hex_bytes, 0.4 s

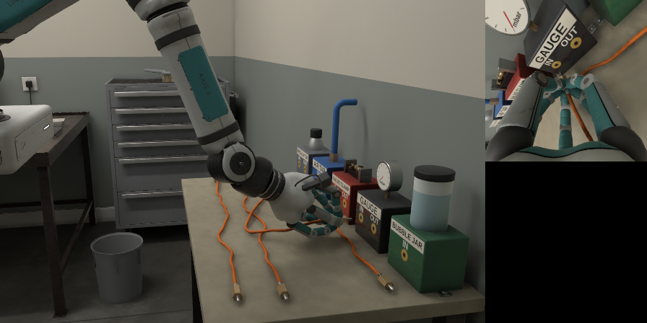R 180 340 832, 80 54 28, -58 81 12, 8, tips 0 -13 143, 11 -5 145, 8 8 144, -8 9 144, -11 -5 145. Base. Camera 384, 0 26 97, 100 0 0

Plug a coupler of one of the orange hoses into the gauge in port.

7FC7F88238187F67F6FFF800800800800800800800800800800800800800800800800800800
